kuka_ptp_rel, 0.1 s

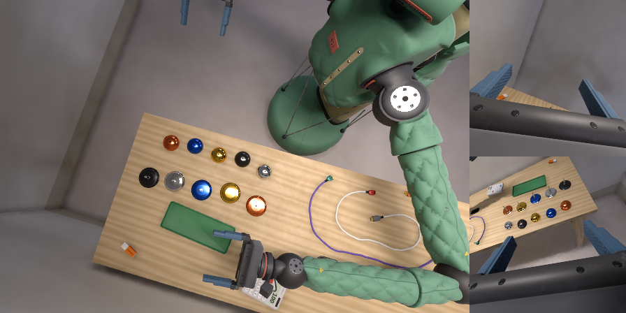R joints 81 60 -47 135 -87 68 31, 584 -141 344, 46 65 -60, 76 -64 -11, 110. L joints 72 88 -64 117 -28 2 -47, 763 467 329, 85 -51 10, -52 -83 20, 110. Torso joints 497. Camera 668 340 1037, -6 -14 -99, -94 33 1

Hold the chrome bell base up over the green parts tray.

L: PTP_REL {A1 4.60, A2 -0.72, A3 -5.12, A4 0.27, A5 3.95, A6 -2.53, A7 -3.39}
